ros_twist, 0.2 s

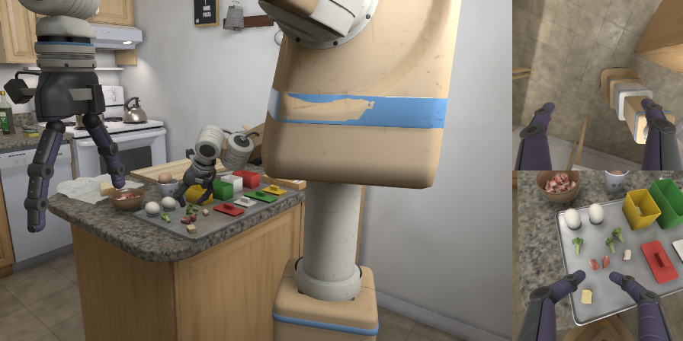R 409 -304 994, 40 -38 -84, -69 -73 0, 35, tips 0 -26 146, 0 25 147. L 295 285 1221, 0 0 -100, 0 -100 0, 126, tips 0 75 146, 0 -74 147. Base. Camera -10 661 1376, 22 -94 -27, -97 -23 1

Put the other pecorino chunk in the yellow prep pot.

right_twist: {linear: {x: -0.046, y: 0.121, z: -0.060}, angular: {x: 0.00, y: -0.01, z: -0.37}}
right_gripper: {position: 0.036}
right_thumb: {thumb_x: 0.000, thumb_y: 0.000, thumb_z: 0.000}
right_index: {index_x: 0.000, index_y: 0.000, index_z: 0.000}
left_twist: {linear: {x: 0.000, y: 0.003, z: -0.001}, angular: {x: 0.00, y: 0.00, z: 0.00}}
left_gripper: {position: 0.126}
left_thumb: {thumb_x: 0.000, thumb_y: 0.000, thumb_z: 0.000}
left_index: {index_x: 0.000, index_y: 0.000, index_z: 0.000}
cmd_vel: {linear: {x: 0.000, y: 0.000}, angular: {z: 0.00}}
